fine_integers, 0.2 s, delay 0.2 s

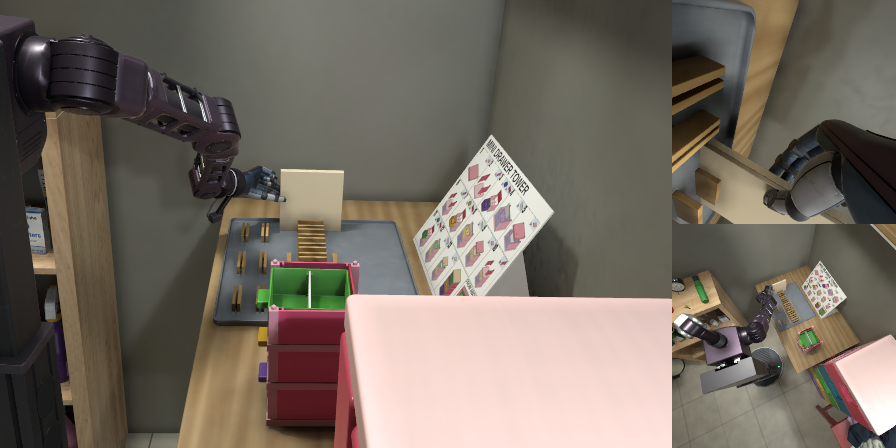R 608 -396 869, 9 -94 -34, 100 9 0, 9, tips 13 26 105, 20 49 106, 5 48 106, -8 34 55, -18 33 50. Base. Camera -955 -550 1525, 91 1 -42, 4 -100 5
60754,-39611,86947,13779,15098,-9634,942,1261,2613,10477,1964,4857,10571,503,4773,10627,-828,3377,5542,-1805,3304,5022,0,0,0

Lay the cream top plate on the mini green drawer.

60772,-39647,87142,13852,15144,-9555,0,1468,4548,9791,1798,3952,10210,502,3779,10113,-828,3377,5342,-1708,3304,4812,4,4,0
